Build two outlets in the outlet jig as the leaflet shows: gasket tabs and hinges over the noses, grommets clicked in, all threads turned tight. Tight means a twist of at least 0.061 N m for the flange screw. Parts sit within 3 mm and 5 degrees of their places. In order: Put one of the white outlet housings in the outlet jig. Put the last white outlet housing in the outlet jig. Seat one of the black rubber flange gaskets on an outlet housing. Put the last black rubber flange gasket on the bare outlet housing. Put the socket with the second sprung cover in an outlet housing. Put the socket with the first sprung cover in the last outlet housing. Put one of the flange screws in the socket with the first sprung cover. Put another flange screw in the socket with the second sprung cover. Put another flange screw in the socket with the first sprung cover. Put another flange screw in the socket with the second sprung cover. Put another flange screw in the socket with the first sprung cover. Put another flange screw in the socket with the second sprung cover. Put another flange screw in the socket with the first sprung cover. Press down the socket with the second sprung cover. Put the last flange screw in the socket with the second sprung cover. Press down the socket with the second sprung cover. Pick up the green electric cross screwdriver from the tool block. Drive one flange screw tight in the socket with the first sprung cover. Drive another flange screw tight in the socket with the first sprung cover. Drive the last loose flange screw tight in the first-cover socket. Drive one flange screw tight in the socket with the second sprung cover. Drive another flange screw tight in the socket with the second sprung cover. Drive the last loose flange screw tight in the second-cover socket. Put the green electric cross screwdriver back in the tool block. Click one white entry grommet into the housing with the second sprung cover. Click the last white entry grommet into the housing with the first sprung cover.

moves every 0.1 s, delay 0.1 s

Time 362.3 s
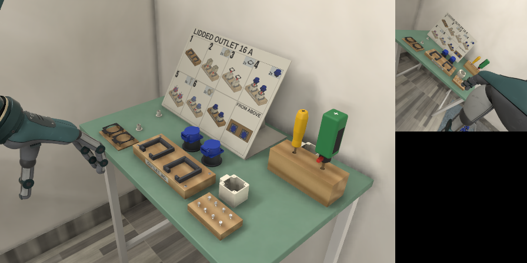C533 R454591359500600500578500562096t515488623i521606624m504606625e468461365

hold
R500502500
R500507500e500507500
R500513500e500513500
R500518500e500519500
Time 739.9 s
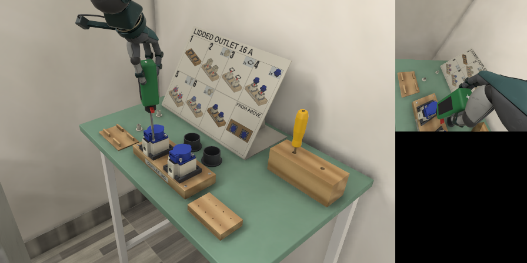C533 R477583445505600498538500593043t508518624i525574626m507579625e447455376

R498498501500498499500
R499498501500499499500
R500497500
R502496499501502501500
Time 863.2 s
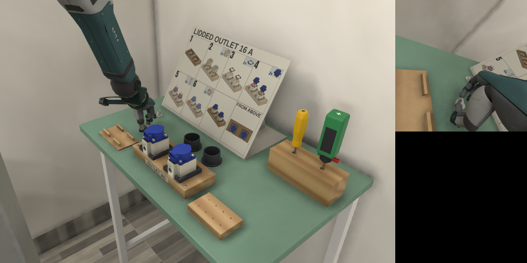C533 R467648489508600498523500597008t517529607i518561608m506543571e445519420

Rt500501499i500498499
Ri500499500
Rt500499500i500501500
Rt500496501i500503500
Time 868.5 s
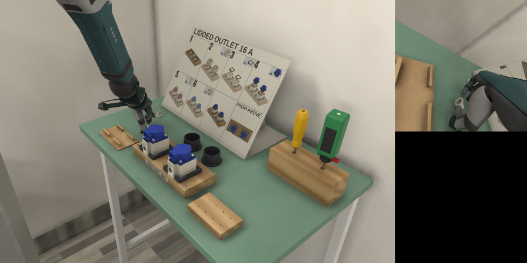C533 R467648489519598498509500600017t516524606i517570608m506543574e444519420

Ri500495500
Rt500501500i500495500
Rt500502500
Rt500503500
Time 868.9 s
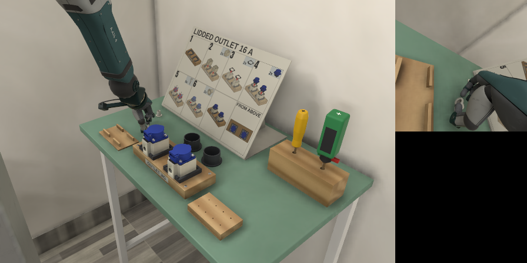C533 R468648489519598498509500600009t517529606i518563608m506543574e444519420

Rt500504500
Rt500500499i500498499m500500499
Rm500500498
Rm500500497
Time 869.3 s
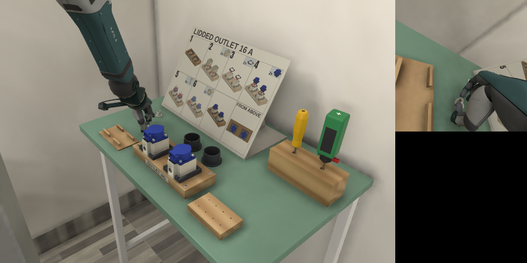C533 R467648489519598498509500600007t517530607i518562608m506543574e444519420

Rt500501500
hold
hold
R500486500
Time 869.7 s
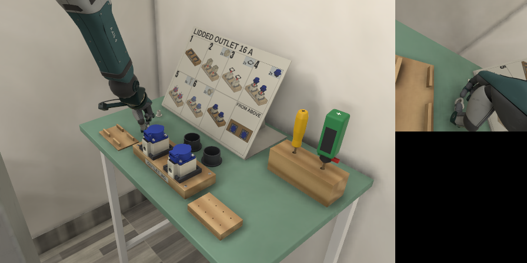C533 R468648489519598498509500600008t517529607i518561608m506543571e444519420

R500471500
R500458499
R500451497500499499500
R501449487498495496500
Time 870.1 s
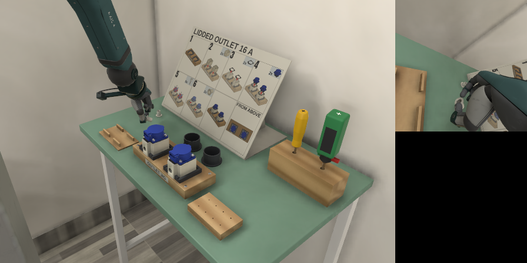C533 R468637489519598498509500600008t517530607i518561608m506543571e444508419

R503454474495490492500
R506472458492484487500
R509490445490479483500
R510500439489477481500
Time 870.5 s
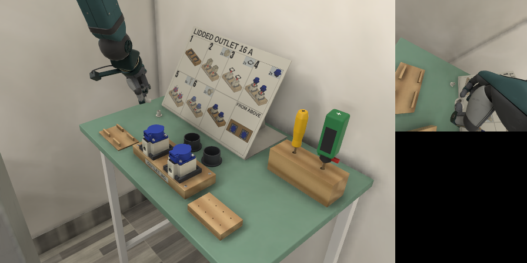C533 R469618478532595497494505600008t517530607i518561608m506543571e444487413

R511503438489477481500i500499500m500501499
R512504437489478482500
R511503449490482485500t501501499m500500503
R507502474t501502500m500500502
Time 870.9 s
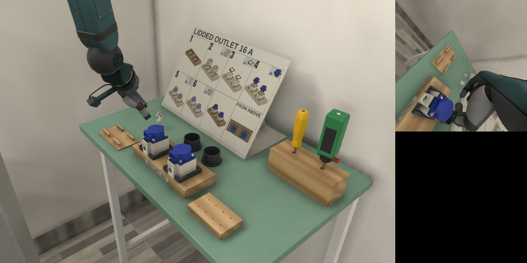C533 R475618451558581499466525590007t517530606i518560607m507544570e448480408

Rm500500501
Ri500501500m500500502
Rt500501500
R500500500500500500500
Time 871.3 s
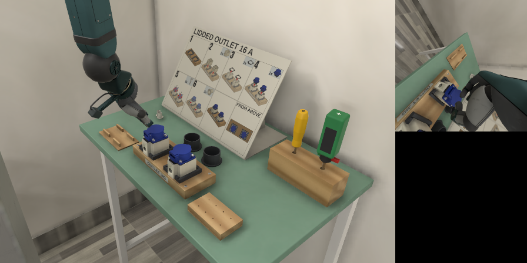C533 R477618445563577501461532586005t518532606i518560607m507543573e450480407

hold
hold
hold
R501500513504509506500t499495500i499505500
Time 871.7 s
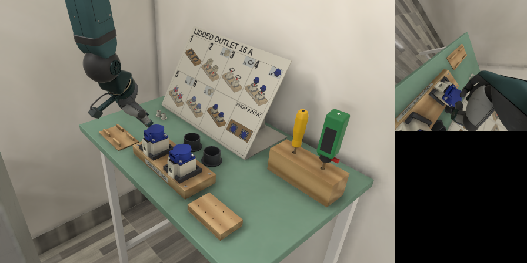C533 R477618445563577501461532586004t518533606i518561607m507543574e450480407

R503502528509519512500
R504503540513527517500
R505504548516532522500
R505504553518536525500
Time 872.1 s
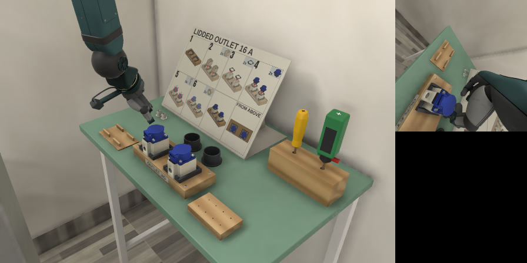C533 R477620456549587496480516597011t517528606i517566608m507543574e450483408

R505505556519537527500
R504505558520537528500
R504506557520537528500
R504507556520535529500
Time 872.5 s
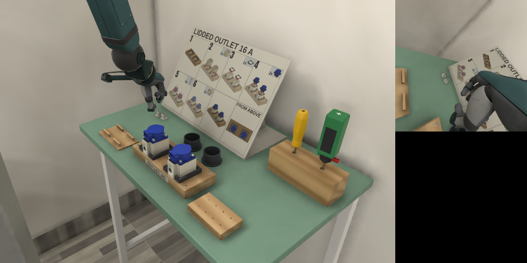C533 R478622480509600504535493594012t517528606i517566608m507543574e450493413

R504510553519533528500
R503519542516526523500
R502529530512519516500
R502534517508511509500
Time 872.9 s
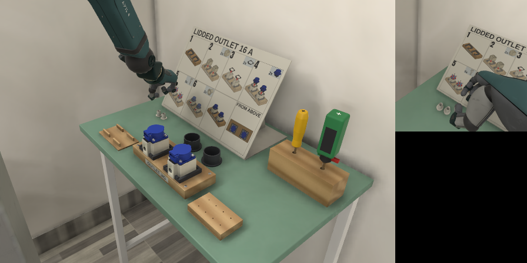C533 R478627504477592532577497564012t517528606i517566608m507543574e449511417

R501532507504505504500
R501527502
R501520500
R501511499
